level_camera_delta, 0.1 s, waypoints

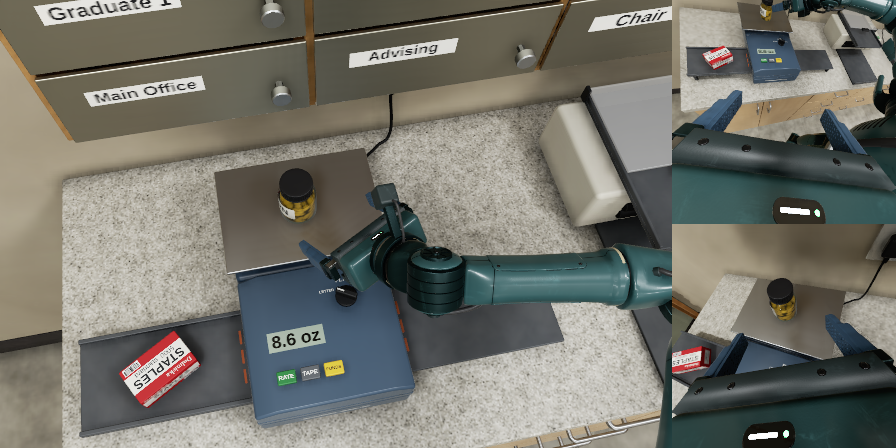R 15 757 374, -49 60 63, 78 -3 63, 109. L -68 607 -150, 21 60 77, 97 -8 -21, 110. Camera 999, 1 90 44, 100 -1 0

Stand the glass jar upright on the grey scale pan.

done
